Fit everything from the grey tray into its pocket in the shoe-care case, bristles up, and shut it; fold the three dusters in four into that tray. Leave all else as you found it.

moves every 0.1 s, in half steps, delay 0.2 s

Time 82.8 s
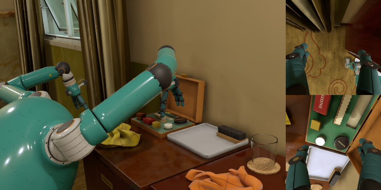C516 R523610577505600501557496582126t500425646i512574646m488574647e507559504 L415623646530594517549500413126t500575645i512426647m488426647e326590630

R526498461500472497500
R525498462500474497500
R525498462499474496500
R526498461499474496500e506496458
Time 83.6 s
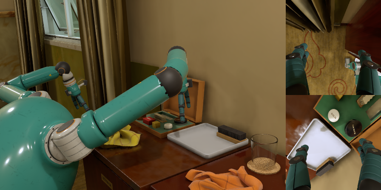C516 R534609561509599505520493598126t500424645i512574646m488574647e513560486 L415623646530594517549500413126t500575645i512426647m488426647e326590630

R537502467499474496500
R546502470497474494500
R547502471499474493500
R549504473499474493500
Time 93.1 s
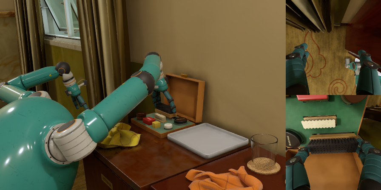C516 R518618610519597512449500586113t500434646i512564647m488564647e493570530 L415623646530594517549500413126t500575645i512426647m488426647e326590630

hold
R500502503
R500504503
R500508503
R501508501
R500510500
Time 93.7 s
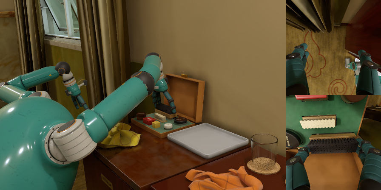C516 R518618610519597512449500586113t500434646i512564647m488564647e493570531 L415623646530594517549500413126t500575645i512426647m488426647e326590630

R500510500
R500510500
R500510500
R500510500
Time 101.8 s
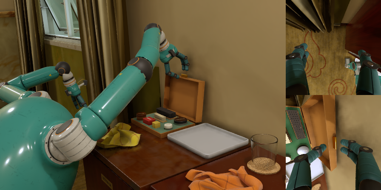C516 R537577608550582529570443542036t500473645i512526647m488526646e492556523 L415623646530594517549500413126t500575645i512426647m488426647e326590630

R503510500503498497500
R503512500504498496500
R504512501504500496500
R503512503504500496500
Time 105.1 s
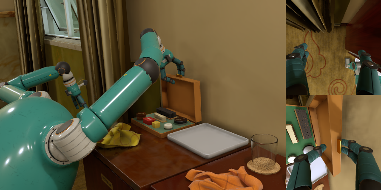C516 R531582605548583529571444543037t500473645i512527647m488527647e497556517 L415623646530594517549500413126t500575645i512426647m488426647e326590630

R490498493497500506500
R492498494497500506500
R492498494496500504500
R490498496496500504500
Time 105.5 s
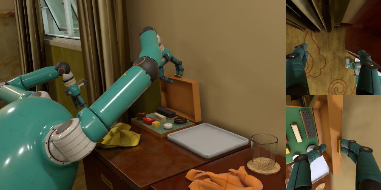C516 R529581603545585527573447543037t500473645i512527647m488527647e497556517 L415623646530594517549500413126t500575645i512426647m488426647e326590630

R490498496497500506500
R489498494
R489498494499500504500
R492498494499500504500
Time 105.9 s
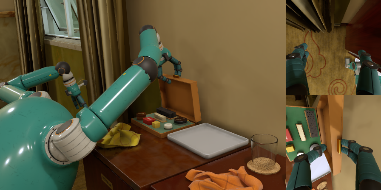C516 R527581602542587525575451545037t500473645i512527647m488527647e496555517 L415623646530594517549500413126t500575645i512426647m488426647e326590630

R492498494497500503500
R490500493
R489500494499500501500
R492500494
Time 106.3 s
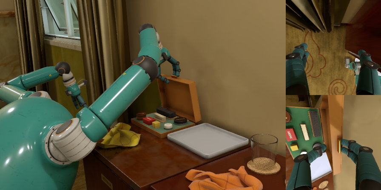C516 R525581601540588524576453545037t500473645i512527647m488527647e496555517 L415623646530594517549500413126t500575645i512426647m488426647e326590630

R494500497499500501500
hold
hold
R499498499499500504500t500503500i500496500m500497500
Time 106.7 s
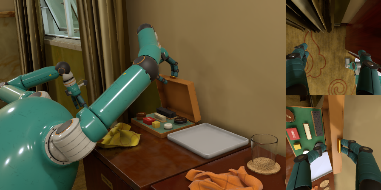C516 R523581600539589523577455546037t500473645i512527647m488527647e497554516 L415623646530594517549500413126t500575645i512426647m488426647e326590630

R496494499496502510500t500512500i500488500m500488500
R497492500493502513500t500511500
R496492499493500513500t500500499i500499499m500500499
R493496496494500508500t500505499i500495499m500496499
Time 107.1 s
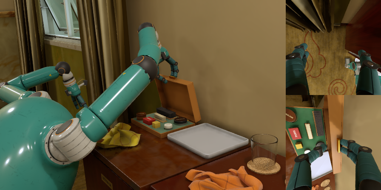C516 R523580599536591521578458546030t500477646i512523647m488524647e495554518 L415623646530594517549500413126t500575645i512426647m488426647e326590630

R489498494t500505499i500495499m500496499
R485502493501500499500i500494499
R485504490503500494500e518490469
R486506488504500493500t500502499i500497499m500498500
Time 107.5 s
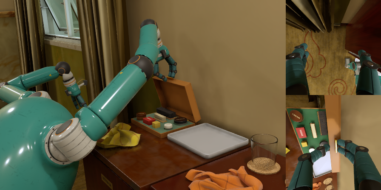C516 R521579599530594517581465547015t500484645i512516647m488517646e493554521 L415623646530594517549500413126t500575645i512426647m488426647e326590630

R482506490506500492500t500498501i500501501m500500501
R483508491506500492500
R485508490504500493500
R485508490504500493500
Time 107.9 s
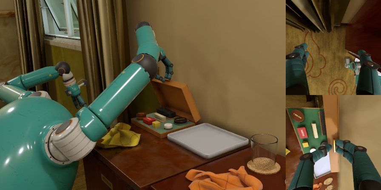C516 R518580597535591521579459546010t500487644i512513646m488514646e497553514 L415623646530594517549500413126t500575645i512426647m488426647e326590630

R482508490506500492500
R483508488504500490500
R485510490504500490500
R485508493506500492500
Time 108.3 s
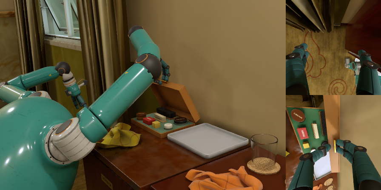C516 R514582595540588524576453544013t500485645i512515647m488515647e500552510 L415623646530594517549500413126t500575645i512426647m488426647e326590630

R483510491506500492500
R485510490504500493500
R485510490504500493500
R483512491506500492500
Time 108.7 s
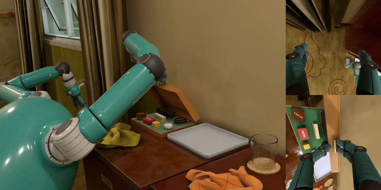C516 R511583593546585527573447543013t500485645i512515647m488515647e501552506 L415623646530594517549500413126t500575645i512426647m488426647e326590630

R486512491504500490500
R486510491504500490500e507508496
R485510493506500492500e509512497
R485512493504500493500e507508496
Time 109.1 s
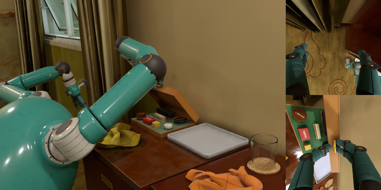C516 R508586591552580531569440540013t500485645i512515647m488515647e503551503 L415623646530594517549500413126t500575645i512426647m488426647e326590630

R486512491504500493500
R489510491503500494500
R493508496501500496500
R496504499
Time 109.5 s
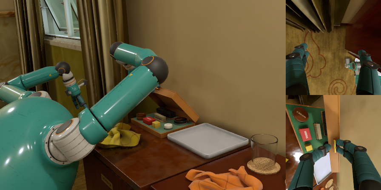C516 R505588589556576534565435538013t500485645i512515647m488515647e504553502 L415623646530594517549500413126t500575645i512426647m488426647e326590630

hold
hold
hold
R497504497501500499500
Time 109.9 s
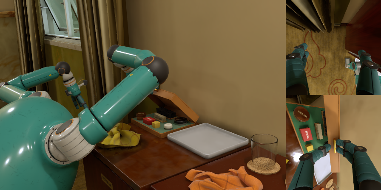C516 R504589588558574535564432537013t500485645i512515647m488515647e504553502 L415623646530594517549500413126t500575645i512426647m488426647e326590630

R493510496
R489514491501500496500
R487516490
R486518491501500496500
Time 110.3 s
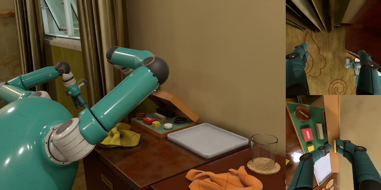C516 R503591588559573535563432537013t500485645i512515647m488515647e504553502 L415623646530594517549500413126t500575645i512426647m488426647e326590630

R485520490503500494500
R485520490504500493500
R485518490504500493500
R485520493503500494500
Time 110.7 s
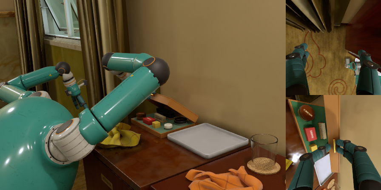C516 R500594586561570536561429536013t500485645i512515647m488515647e505554502 L415623646530594517549500413126t500575645i512426647m488426647e326590630

R486520494503500494500
R487520493503502492500
R486520491503500492500
R487522493504500493500
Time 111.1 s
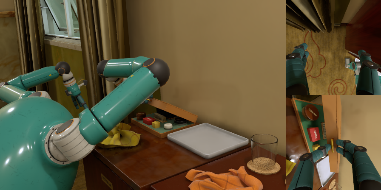C516 R497598584564566538557425533013t500485645i512515647m488515647e505555503 L415623646530594517549500413126t500575645i512426647m488426647e326590630

R489522491503500494500e497502508
R489522494503500494500e496500510
R489522494504500493500
R489524494503500494500
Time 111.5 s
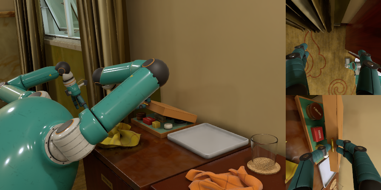C516 R494603582568561540552421531013t500485645i512515647m488515647e504556505 L415623646530594517549500413126t500575645i512426647m488426647e326590630

R490524493503500494500
R492518494
R494512497503500497500
R497508500501500499500
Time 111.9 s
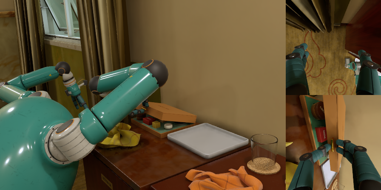C516 R491608581571556542549417529013t500485645i512515647m488515647e504557507 L415623646530594517549500413126t500575645i512426647m488426647e326590630

hold
R500500500
hold
Rt500496500i500504500m500504500
R501500501t500489500i500510500m500510500
R501502501i500511500m500510500
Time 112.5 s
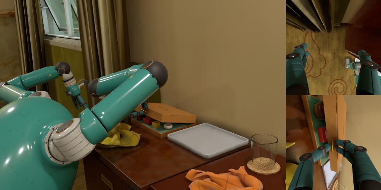C516 R491609580572556542548417528013t500485645i512515647m488515647e504558509 L415623646530594517549500413126t500575645i512426647m488426647e326590630

R504504501499500501500
R504506501i500503500
R504506501499500501500
R503506503
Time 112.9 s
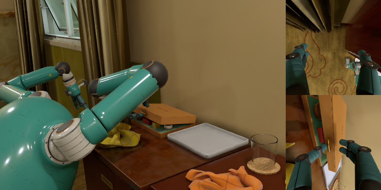C516 R491609581571556542548417528031t500475646i512523647m488523647e504558509 L415623646530594517549500413126t500575645i512426647m488426647e326590630

R503508503500500503500
R501510501499500504500
R503512500497500506500
R503514500497500506500
